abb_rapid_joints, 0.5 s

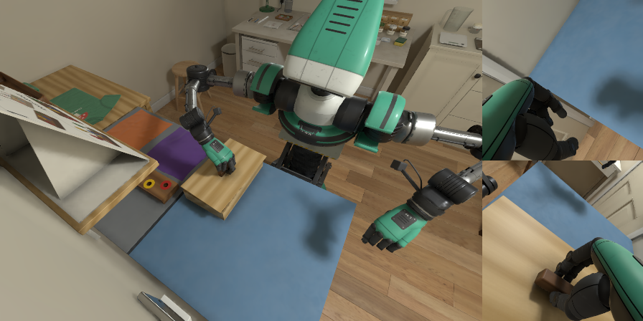R joints 96 82 -72 124 120 -71 -47, 411 -206 893, 1 1 -100, 7 100 1, 12, tips 15 33 124, 24 60 126, 6 60 125, -10 42 56, -22 42 51. L joints 95 103 -65 134 101 -61 2, 423 298 926, 1 -1 -100, -86 50 -1, 18, tips 15 -24 124, 15 -70 126, 7 -43 74, -10 -40 66, -22 -39 59. Torso joints 139. Base. Camera 794 120 1534, -53 -35 -77, -52 85 -3
T_ROB_R: MoveAbsJ [95.8,82.1,-71.9,123.9,119.7,-70.7,-47.3], vmax, fine, tool0;
T_ROB_R: g_MoveTo 11.9;
T_ROB_R: Set_thumb [15.3,33.4,124.4];
T_ROB_R: Set_index [23.6,60.1,125.6];
T_ROB_R: Set_middle [6.3,60.4,125.0];
T_ROB_R: Set_ring [-10.4,42.2,56.0];
T_ROB_R: Set_little [-21.9,41.9,50.8];
T_ROB_L: MoveAbsJ [95.2,103.0,-65.3,133.6,100.7,-61.2,2.0], vmax, fine, tool0;
T_ROB_L: g_MoveTo 17.9;
T_ROB_L: Set_thumb [15.3,-23.9,124.4];
T_ROB_L: Set_index [15.1,-70.0,125.9];
T_ROB_L: Set_middle [6.5,-43.5,73.7];
T_ROB_L: Set_ring [-9.9,-40.5,66.2];
T_ROB_L: Set_little [-21.6,-39.5,59.0];
Set_torso [139.1];
Set_base [0.0,0.0,0.0];

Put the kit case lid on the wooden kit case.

T_ROB_R: MoveAbsJ [93.6,83.4,-72.7,123.4,120.7,-71.4,-53.0], vmax, fine, tool0;
T_ROB_R: g_MoveTo 0.2;
T_ROB_R: Set_thumb [19.4,65.9,108.8];
T_ROB_R: Set_index [20.6,42.4,118.6];
T_ROB_R: Set_middle [5.3,44.5,117.2];
T_ROB_R: Set_ring [-10.6,42.4,55.8];
T_ROB_R: Set_little [-21.4,41.9,50.6];
T_ROB_L: g_MoveTo 18.0;
T_ROB_L: Set_thumb [14.6,-24.4,124.4];
T_ROB_L: Set_index [15.1,-69.8,125.9];
T_ROB_L: Set_middle [6.5,-43.8,73.6];
T_ROB_L: Set_ring [-9.9,-40.5,66.3];
T_ROB_L: Set_little [-21.4,-39.4,58.7];
